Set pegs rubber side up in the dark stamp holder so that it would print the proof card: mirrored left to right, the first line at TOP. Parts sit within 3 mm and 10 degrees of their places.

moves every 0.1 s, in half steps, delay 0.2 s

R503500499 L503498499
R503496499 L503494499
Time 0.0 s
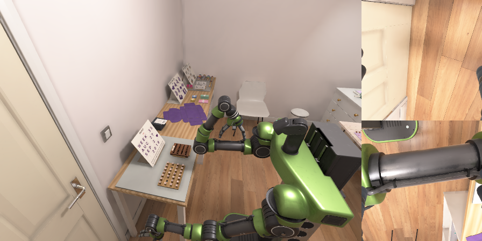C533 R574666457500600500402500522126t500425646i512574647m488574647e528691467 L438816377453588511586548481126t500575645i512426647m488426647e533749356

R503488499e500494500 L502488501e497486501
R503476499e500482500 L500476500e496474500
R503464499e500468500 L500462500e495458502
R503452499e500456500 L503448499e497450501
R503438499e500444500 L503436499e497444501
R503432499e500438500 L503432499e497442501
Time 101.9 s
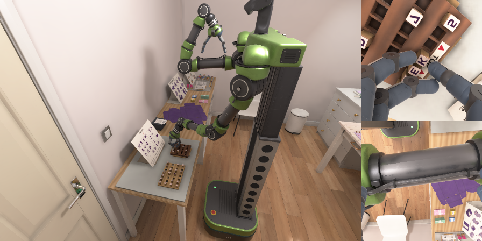C533 R552557547500600500402500522126t500425646i512574647m488574647e506582556 L479738520496600500403497474001t500516645i512485646m488512628e550657460

L502482415499502497500
L506488378498504495500
L505492353499504493500
L506496343499504493500
L506500340499504493500
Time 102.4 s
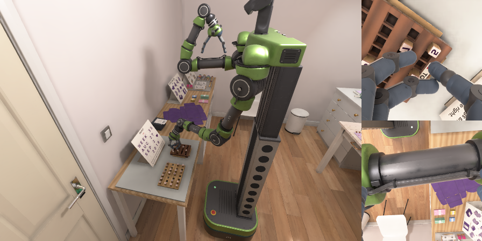C533 R552557547500600500402500522126t500425646i512574647m488574647e506582556 L480735504499600499403499476001t500516645i512485646m488512628e557662448

L507508341498504495500
L507516341498504495500
L506520347498504495500
L506520370500504496500
L505516401499504497500
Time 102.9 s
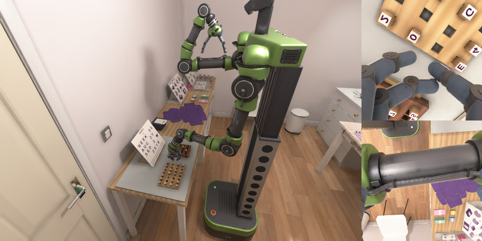C533 R552557547500600500402500522126t500425646i512574647m488574647e506582556 L481736473504600499402503479001t500516645i512485646m488512628e570665433

L505512439
L503506470
hold
hold
hold
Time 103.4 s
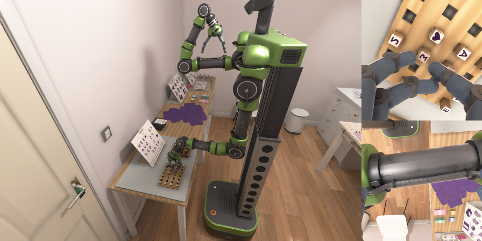C533 R552557547500600500402500522126t500425646i512574647m488574647e506582556 L482739460505600499402505480001t500516645i512485646m488512628e574665430

hold
L503510499
L503520499
L503526499
L502524501
L502516501
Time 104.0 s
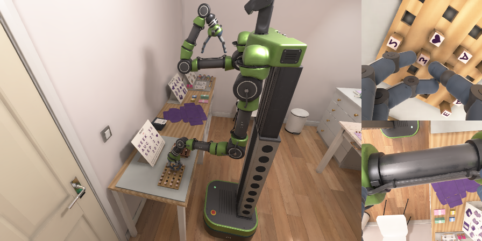C533 R552557547500600500402500522126t500425646i512574647m488574647e506582556 L482741460505600499402505480001t500516645i512485646m488512628e574665431

hold
hold
hold
hold
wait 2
L503500499
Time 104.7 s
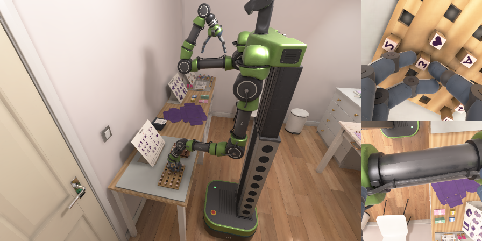C533 R552557547500600500402500522126t500425646i512574647m488574647e506582556 L482743460505600499402505480001t500516645i512485646m488512628e573665431

hold
hold
Lt500493498i500507497
hold
Lt500493498i500507497
Lt500493498i500507497
Lt500493498
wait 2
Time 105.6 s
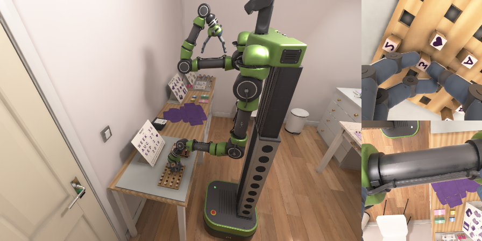C533 R552557547500600500402500522126t500425646i512574647m488574647e506582556 L482744460505600499402505480000t500513645i512489644m488511629e573665431

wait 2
L503492499
L503484499
L503472499
L502462501
L502456501
L501454503
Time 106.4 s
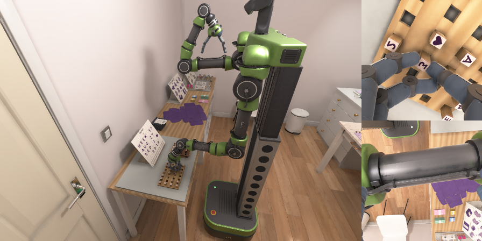C533 R552557547500600500402500522126t500425646i512574647m488574647e506582556 L482741460505600499402505480000t500513645i512490644m488510629e574665430

L500460521500498500500
L498468546
L492476591500496500500
L488482629500496500500
L487490656500496500500
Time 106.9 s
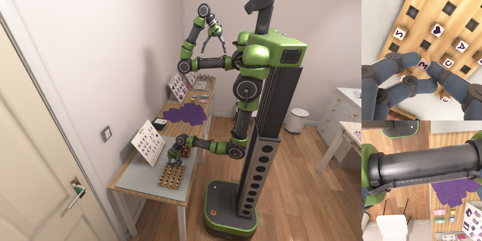C533 R552557547500600500402500522126t500425646i512574647m488574647e506582556 L482733464505600499402504480000t500513645i512490644m488511629e573665431

L488494668500494500500
L488500672
L488504668501494498500
L491508640
L496506606
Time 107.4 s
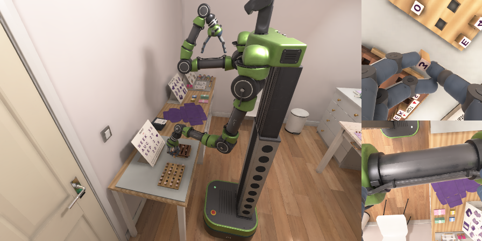C533 R552557547500600500402500522126t500425646i512574647m488574647e506582556 L478733498505600498403504476000t500513645i512490644m488511629e556662446

L499504563502498501500
hold
hold
hold
hold
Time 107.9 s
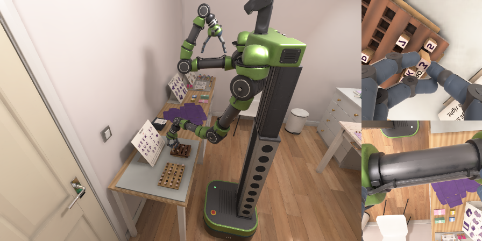C533 R552557547500600500402500522126t500425646i512574647m488574647e506582556 L477734512505600499403505474000t500513645i512490644m488511629e550659456

hold
L502506501501502507500
L504514500501502514500
L506520501501502514500
L505522498
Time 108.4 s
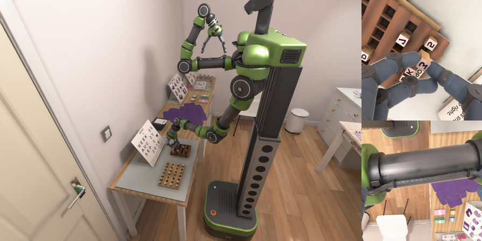C533 R552557547500600500402500522126t500425646i512574647m488574647e506582556 L477734512504600499403503475000t500513645i512490644m488511629e551659455

L504520497
L502518496
L501514498
L501512498
L501510498
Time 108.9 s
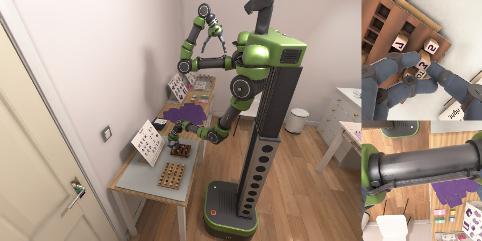C533 R552557547500600500402500522126t500425646i512574647m488574647e506582556 L477738512498600500403498475000t500513645i512490644m488511629e552659455

L503508499
hold
hold
L501500498
hold
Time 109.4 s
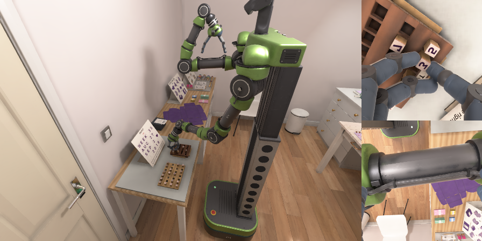C533 R552557547500600500402500522126t500425646i512574647m488574647e506582556 L477740512498600500403498475000t500513645i512490644m488511629e551659456

hold
hold
Lt500502500i500497499
Lt500504500
Lt500505500i500497499
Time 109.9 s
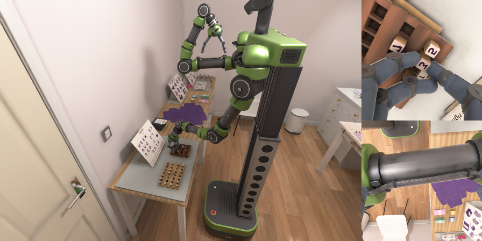C533 R552557547500600500402500522126t500425646i512574647m488574647e506582556 L477740512498600500403498475000t500513645i512490644m488511629e551659456

Lt500501500i500495501
Lt500499500i500498502
Li500501501
Li500502501
Li500501501
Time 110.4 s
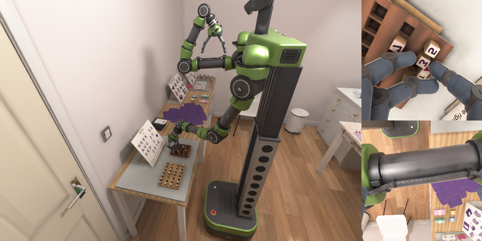C533 R552557547500600500402500522126t500425646i512574647m488574647e506582556 L477740512498600500403498475002t500517645i512485645m488512628e551659456

hold
Li500499501
hold
Li500500501
hold
hold
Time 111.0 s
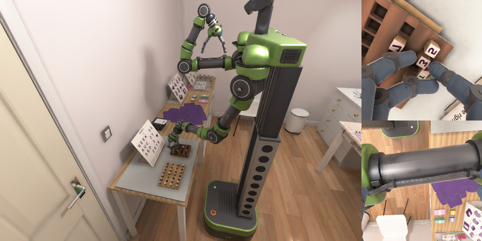C533 R552557547500600500402500522126t500425646i512574647m488574647e506582556 L477740512498600500403498475001t500517645i512486647m488512628e551659456

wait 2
L503490499
L503482499
L503472499
L501468494
L500470479
L496476457498500499500
